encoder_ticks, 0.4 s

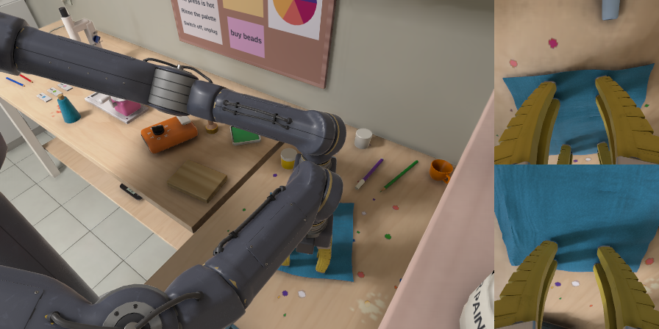R joints 69 15 -81 63 102 -101 6, 700 -96 16, -1 0 -100, 96 -30 -1, 56. L joints 64 1 -57 42 85 -110 -39, 745 50 15, -1 0 -100, 95 -30 -1, 55. Camera 594 -453 697, 0 70 -72, 100 -7 -6
2834,2224,1122,2766,3211,900,2113,56,2776,2058,1396,2524,3014,802,1608,55

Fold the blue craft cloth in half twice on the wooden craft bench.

2826,2221,1123,2757,3198,912,2101,55,2773,2052,1393,2508,3000,825,1590,54
